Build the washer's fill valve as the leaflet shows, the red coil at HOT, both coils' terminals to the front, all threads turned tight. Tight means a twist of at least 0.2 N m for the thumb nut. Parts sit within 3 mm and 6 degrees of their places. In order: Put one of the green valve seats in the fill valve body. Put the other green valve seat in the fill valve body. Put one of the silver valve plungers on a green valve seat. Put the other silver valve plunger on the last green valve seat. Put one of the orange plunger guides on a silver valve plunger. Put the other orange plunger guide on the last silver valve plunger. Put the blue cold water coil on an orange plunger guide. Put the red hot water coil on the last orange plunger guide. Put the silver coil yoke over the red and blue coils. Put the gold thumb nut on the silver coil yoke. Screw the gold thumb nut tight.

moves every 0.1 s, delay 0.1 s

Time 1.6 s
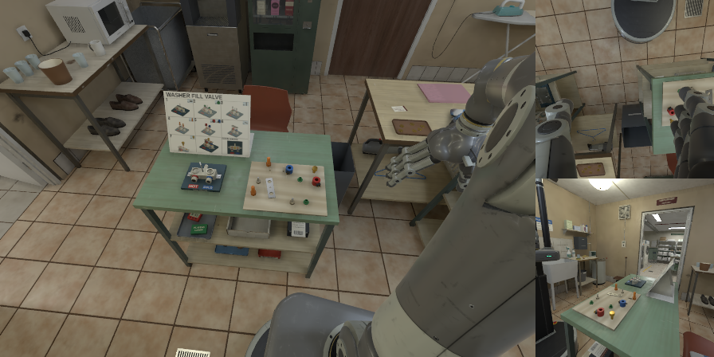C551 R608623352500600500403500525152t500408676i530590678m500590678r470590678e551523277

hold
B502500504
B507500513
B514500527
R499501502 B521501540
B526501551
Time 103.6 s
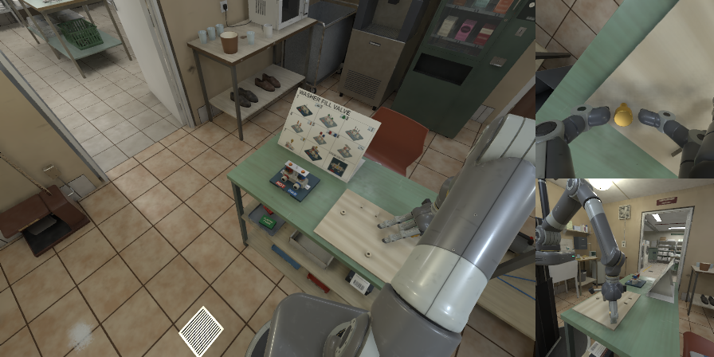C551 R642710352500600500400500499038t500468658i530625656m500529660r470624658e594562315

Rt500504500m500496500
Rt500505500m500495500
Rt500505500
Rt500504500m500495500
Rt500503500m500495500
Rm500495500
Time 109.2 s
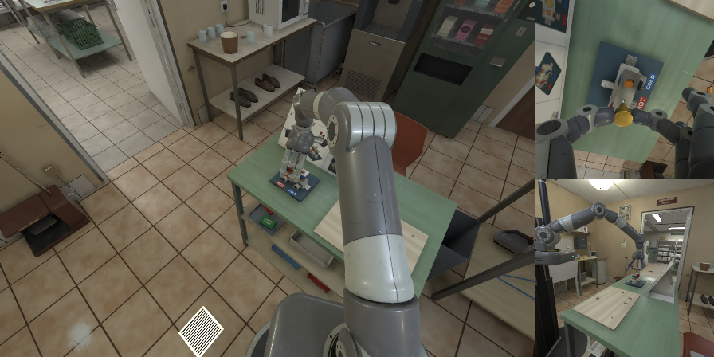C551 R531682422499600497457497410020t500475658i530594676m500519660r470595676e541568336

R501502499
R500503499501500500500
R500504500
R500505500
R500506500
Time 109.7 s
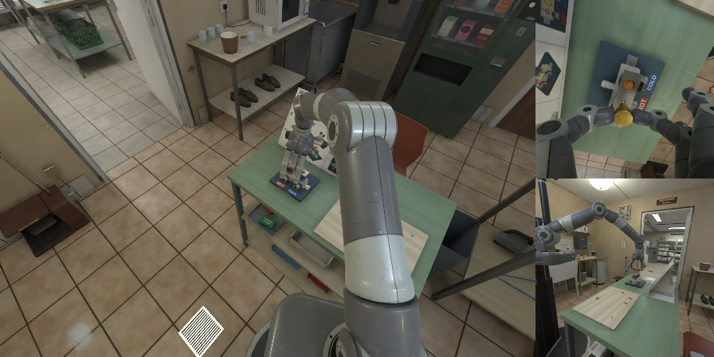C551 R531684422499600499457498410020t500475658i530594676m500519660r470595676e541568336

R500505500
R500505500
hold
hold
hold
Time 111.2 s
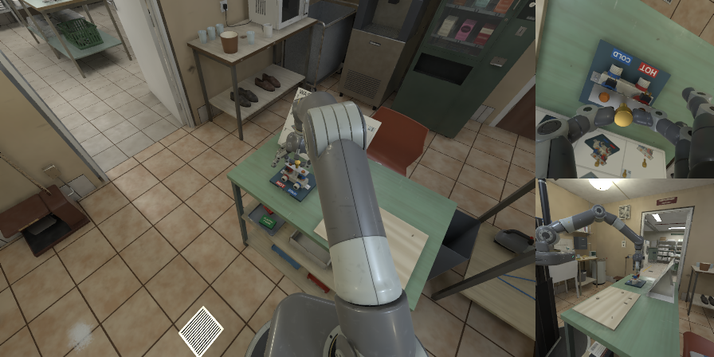C551 R531686423499600501409498541020t500476658i530594676m500519660r470595676e529569335

R501500500500554500500
R501500501500553500500
R501500500500553500500
R501500500500554500500
R501500500500555500500e480511498
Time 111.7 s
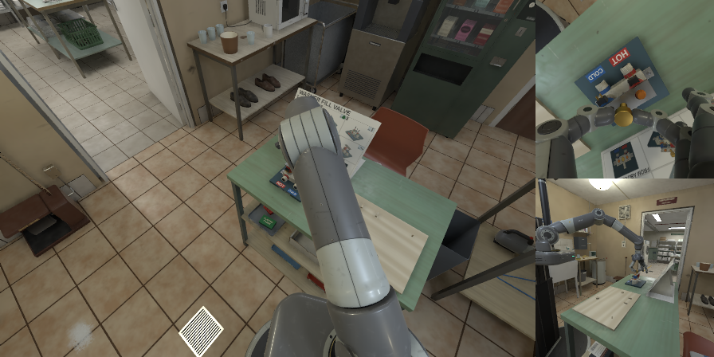C551 R531687423500600502489499599020t500476658i530594676m500519660r470595676e519573335

R501500500500555500500
R501500500500556500500
R502500499500557500500
R501500499500556499500
R501500499500556499500e482516499
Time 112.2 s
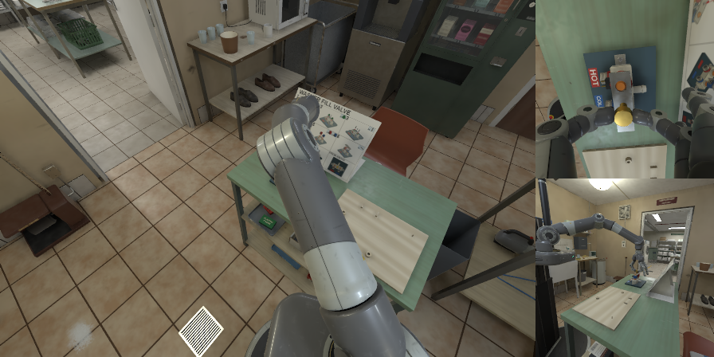C551 R532686423501600500582499557020t500475658i530594676m500519659r470595676e509579334

R501500499501556500500
R501500499501556500500
R501500499500556500500
R501500499500555500500e487519500
R500500499500554500500
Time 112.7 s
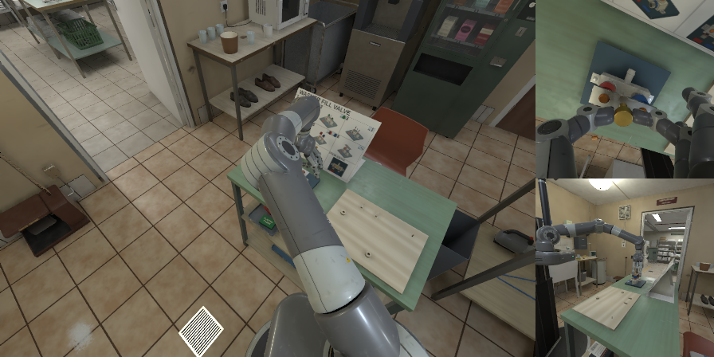C551 R532687422501600499589499454020t500475658i530594676m500518660r470595676e501587334

R500500499500554500500
R500500499500554500500
R500500499499554500500
R500500499499552500500e492519499
R500500500500544500500
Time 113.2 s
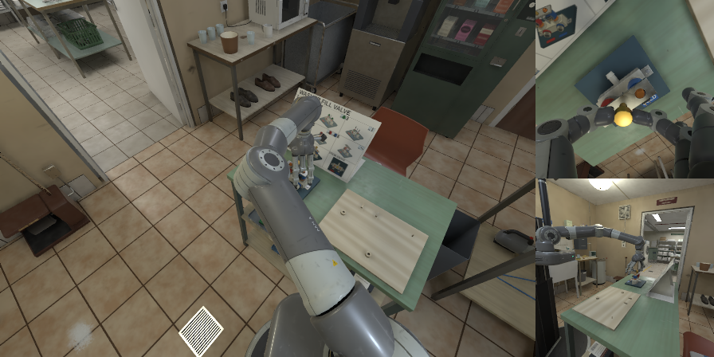C551 R532687422499600498505498400020t500475658i530594676m500518660r470595676e496597334

R500500500500534500500
R500500499500518500500
hold
hold
R501500500t500505498m500491496
Rt500501500m500497499
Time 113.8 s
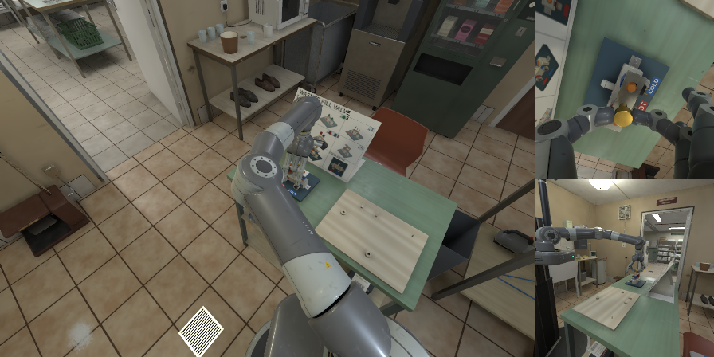C551 R531687422499600499465499406020t500475658i530594676m500518659r470595676e493602333

R501500500500499500500t500499500m500501500
R501500500500496500500t500498500m500502500
R501500500500486500500t500496500m500503500
R501500500500473500500t500496500m500503499
R500500500500460500500m500503500
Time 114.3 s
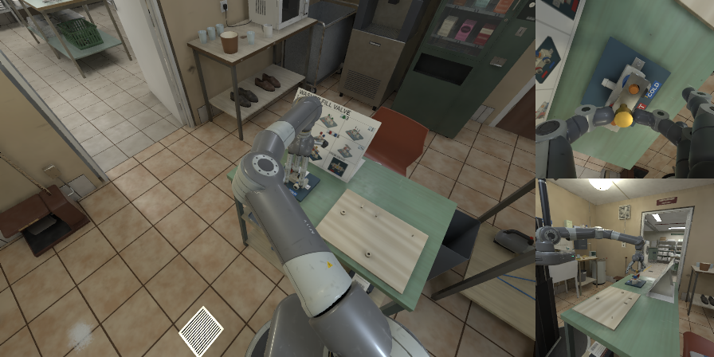C551 R532687422499600499480499402026t500473658i530594676m500522660r470595676e494601333

R500500500500451500500t500499500i500509496m500503500r500509496e506486500
R501499500500448500500t500501500i500517491r500519490
R501500500501447500500i500517491m500502500r500520489
R500500501501446500500i500516489r500516489
R500499501500445500500i500514489r500512491e510485501
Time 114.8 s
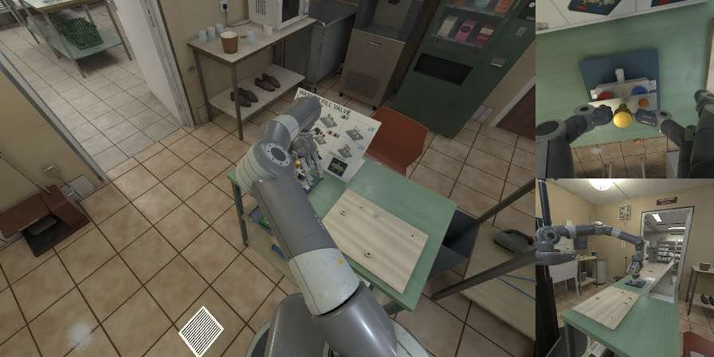C551 R532687422500600499569499427030t500472658i530610668m500525660r470613667e498592334

R501499501500445500500i500512491r500509492
R500500501500445501500
R500500500500445501500i500504497r500502498
R500499501500444501500e514487501
R500499501500444500500r500503497
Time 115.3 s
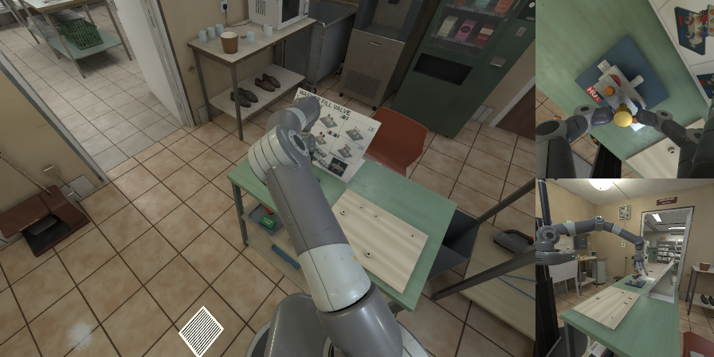C551 R532687423500600500597500525030t500472658i530624657m500526660r470620661e505583334

R499500500500445500500r500505496
R499500500500445500500
R500500500500445500500r500503497
R499499500500445500500r500504496
R499499500500445500500e515492501
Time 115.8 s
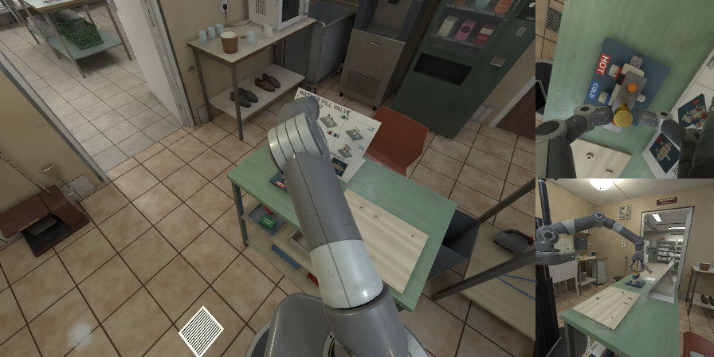C551 R531687423500600500524500597030t500472658i530625657m500526660r470621660e514576335

R499500499499445500500
R500500499499445500500
R500500499500445500500
R500499499500445500500
R499499499500444500500e515495501
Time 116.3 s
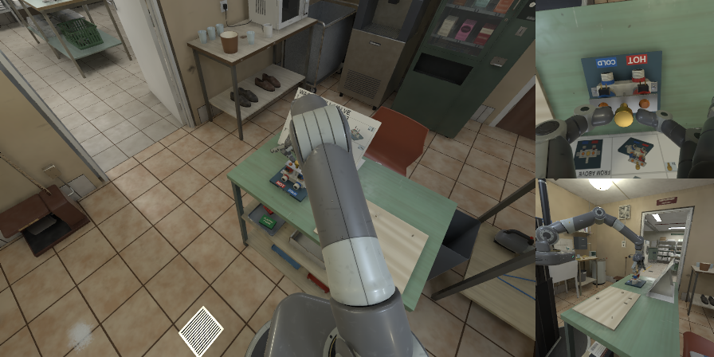C551 R531687423500600500426500568030t500472658i530625657m500526660r470621660e523571335

R500500499500445500500
R500500499500453500500
R501500499500463500500
R500500499499477500500
R500500500
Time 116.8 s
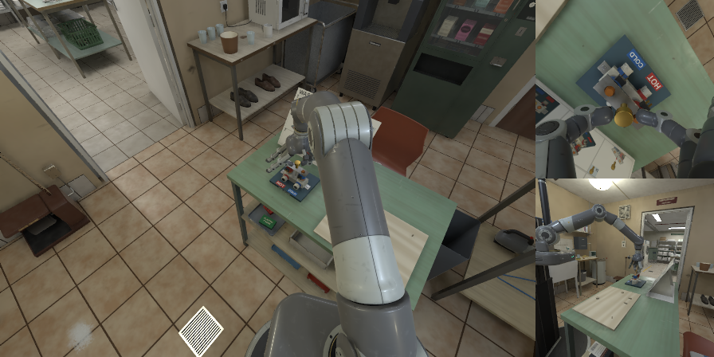C551 R531687422500600500401500487030t500472658i530625657m500526660r470621660e532569336

hold
hold
Rt500503499m500498500r500504497
Rt500505499m500495500
R500500500500501500500t500505500
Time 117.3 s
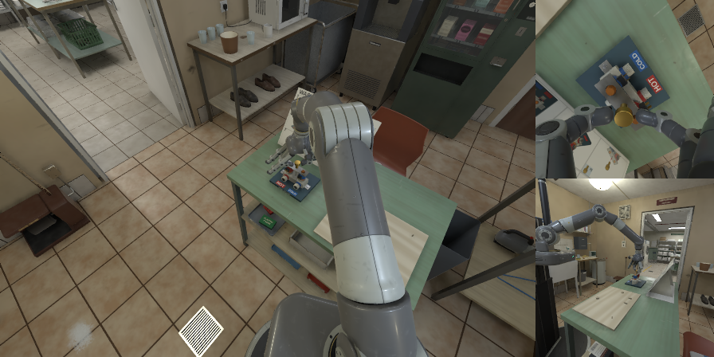C551 R531687422500600500401500484029t500473658i530625657m500525660r470623659e533569336

Rt500501500m500495500
R499500499500501500500t500498500m500495500
R499500500500503500500t500501499i500499501m500496498r500499501
R500500500500514500500t500505497i500496504m500493496r500494505
R501500500500527500500t500508496i500492507m500490494r500493506
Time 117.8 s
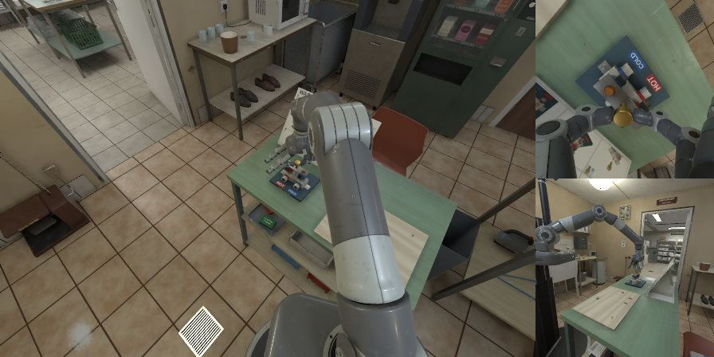C551 R531687422500600500401500489023t500474658i530624658m500520660r470624657e532569336

R500500501501541500500i500491507r500493506e485502499
R500500501501551500500t500508497i500492506m500489495r500492506
R500499501500555500500i500492506r500492506
R501499501500556500500i500492505r500492506
R501500501500555500500i500492505r500492505e481507499
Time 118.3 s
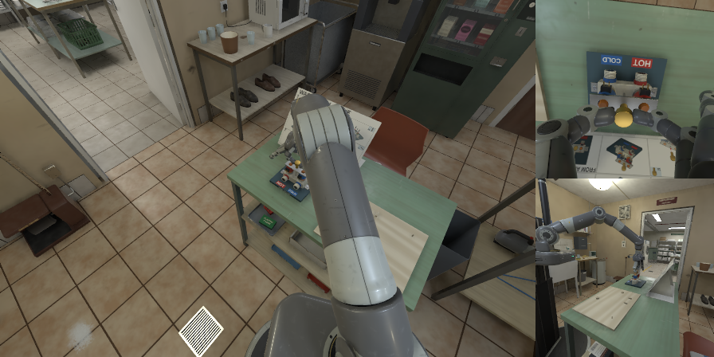C551 R531687423500600500429500570020t500476657i530612667m500519659r470612667e525571336

R501500500500555500500i500493504r500493504
R501500501500556500500i500492504r500496502
R502500500500555500500i500493504r500495503
R502500500500555500500i500493503r500494503e482510498
R502500500500556500500i500494503
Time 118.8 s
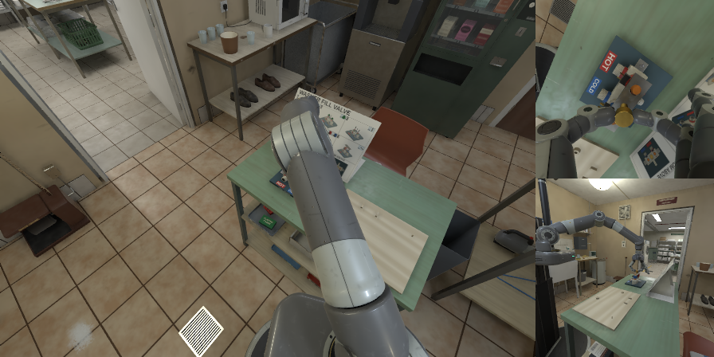C551 R531687423500600500527500596020t500476657i530600674m500519659r470604672e516575335

R502500499500556500500
R502500499500555500500i500497501r500496502
R502500499500555500500
R502500499500555500500e483515498
R502500498500556500500
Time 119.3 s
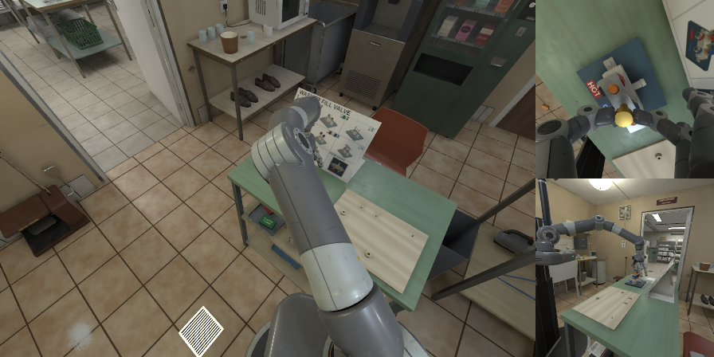C551 R532687423500600500598500522020t500476657i530594676m500519659r470597676e507581334

R501500498500556500500
R501500498500554500500
R501500498500553500500
R500500498500553500500e487518499
R500500498500553500500
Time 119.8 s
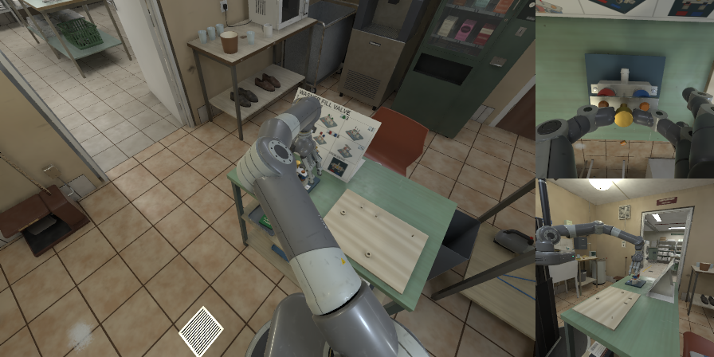C551 R532687422500600500568500426020t500476657i530594676m500519659r470596676e499590333

R500500498500553500500
R500500499500553500500
R500500499500547500500e491520499
R500500499500538500500
R500500499500524500500
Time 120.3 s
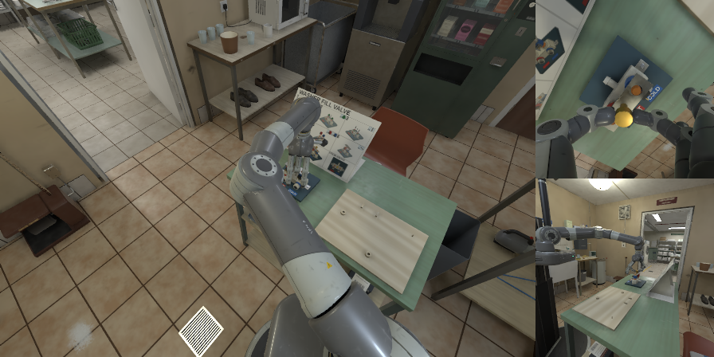C551 R531687422500600500479500402020t500476657i530594676m500519659r470596676e493600333

R500500499500509500500
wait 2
Rt500505498m500492497
R500500499500499500500t500501499m500498499
Rt500499500m500501500
R500500499500496500500t500498500m500502500
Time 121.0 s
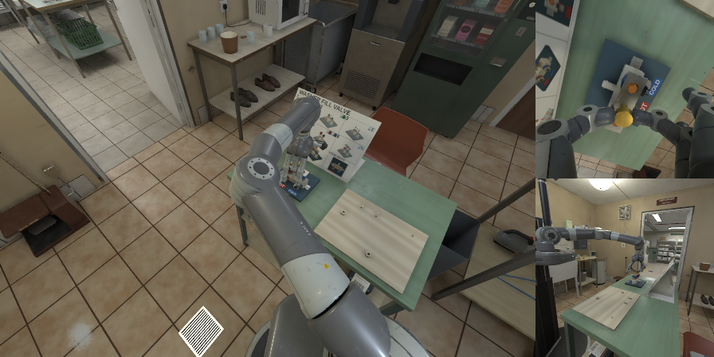C551 R531687422500600500465500406021t500476658i530594676m500519660r470596676e492602333

R500500499500485500500t500497500m500504500
R501500500500473500500t500497500
R501500500500460500500t500497500
R501500500500451500500
R501499501500448500500t500500501i500514493m500502500r500514492
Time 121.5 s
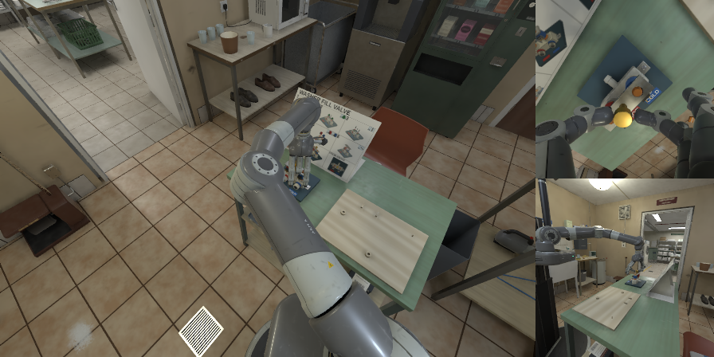C551 R532687422500600500504500400029t500472657i530594676m500524660r470596676e494598333

R501499501500447500500t500501500i500520489r500517490e510485502
R501499501500447500500t500501500r500516490
R500500500500447500500i500516489r500516489
R500499500500447500500i500512491r500513490
R501499500500446500500i500509493
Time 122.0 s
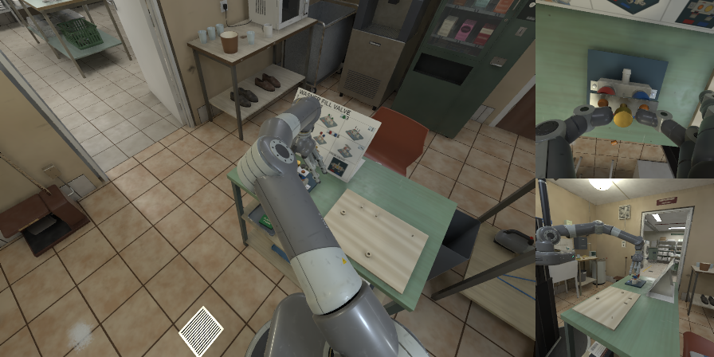C551 R532687422500600500587500451031t500472658i530615665m500525660r470615665e500588333

R500499501500445500500i500505496e513487502
R499500501499444500500r500504496
R499500501499444500500i500501499
R500500501500445501500
R500499500500445501500r500503497
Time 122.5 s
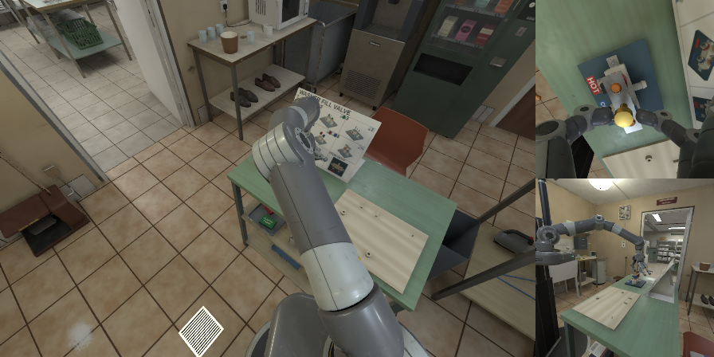C551 R532687423500600500585500553031t500472658i530624657m500525660r470621660e508581335

R499499500500445500500e514490501
R499499500500445500500i500502498
R499500500500445500500
R500500500500445500500r500503497
R500500499500445500500e515493501
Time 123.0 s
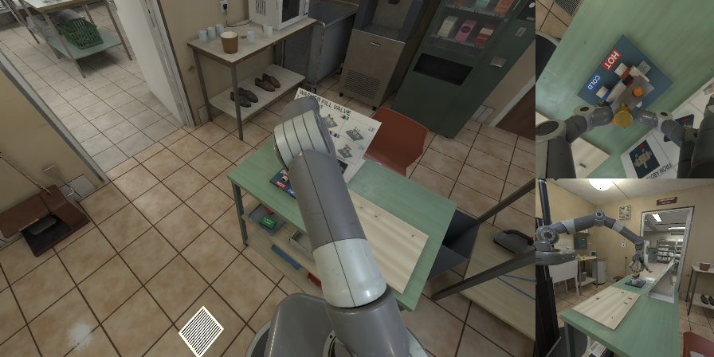C551 R531687423500600500494500600031t500472658i530623659m500525660r470620661e518575335

R499500499500444500500
R499500499500444500500r500503497
R500499499500445500500
R501500498500445500500r500503497
R500500499500452500500r500503497e512497501
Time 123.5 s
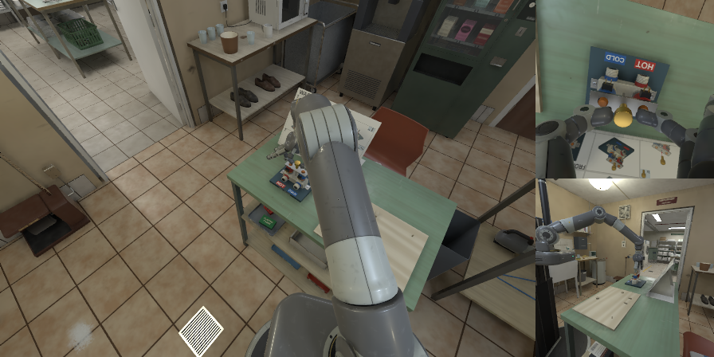C551 R531687423500600500409500542031t500472658i530623659m500525660r470618662e527571336

R500499499500461500500r500503497
R500500500500476500500
R500500500500491500500
hold
hold
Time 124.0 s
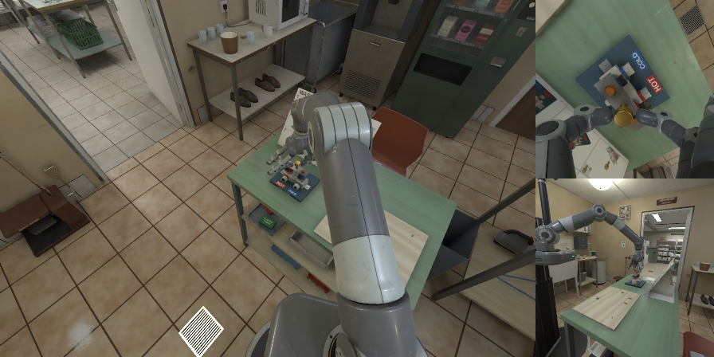C551 R531687422500600500402500482031t500472658i530623659m500525660r470616665e532569336

Rt500505500i500502498m500495500r500509492
R500500499500501500500
R500500499500502500500
Rt500498500m500495500
Rt500498500m500499500
